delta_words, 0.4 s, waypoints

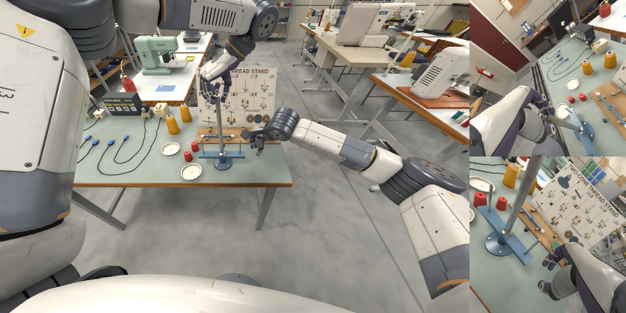R 88 457 450, 0 100 0, -29 0 96, 28, tips 15 25 124, 24 69 126, 6 68 125, -10 40 66, -21 39 60. L -56 244 464, 0 100 1, 100 0 7, 15, tips 15 -28 124, 24 -59 125, 7 -58 125, -10 -41 66, -21 -39 59. Camera 558, 0 74 67, 100 0 0

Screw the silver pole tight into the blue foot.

R right 0 close 1t500500500i500500500m500500500r500500500l500500499 L down 1 near 1 tipnear 1 ccw 15 close 4t500499500i499506500m500502500r500500500l500500500
